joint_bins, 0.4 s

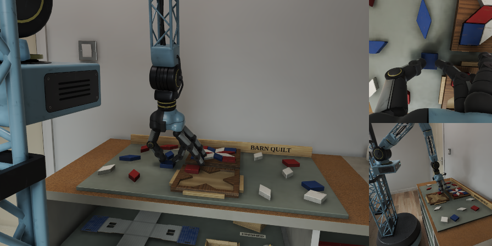R joints 15 49 4 122 -12 -2 83, 623 -94 47, 19 2 -98, 13 -99 0, 21, tips 0 -23 176, 30 115 165, 0 21 179, -30 115 165. Torso joints 635. Camera -352 -446 391, 93 29 -21, 30 -95 2

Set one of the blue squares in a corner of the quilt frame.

141 114 133 131 128 140 125 9 128 128 128 128 127 129 128 128 128 128 127 129 128
